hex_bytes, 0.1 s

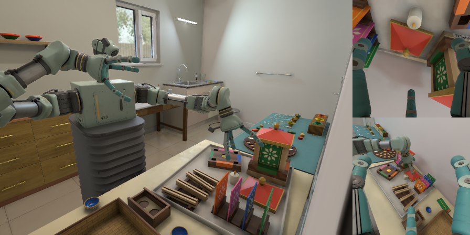R -153 57 665, 95 28 13, 6 23 -97, 142, tips 0 -82 147, 71 41 147, -71 41 147. L 272 351 697, 36 88 -30, -4 34 94, 142, tips 0 82 147, 71 -41 147, -71 -41 147. Base. Camera 521, 0 30 96, 100 -1 0

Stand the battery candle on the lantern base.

80080080080080080000080080080080080080080080080080680C7F17FD8377C8000800800800800800800800800800800800800
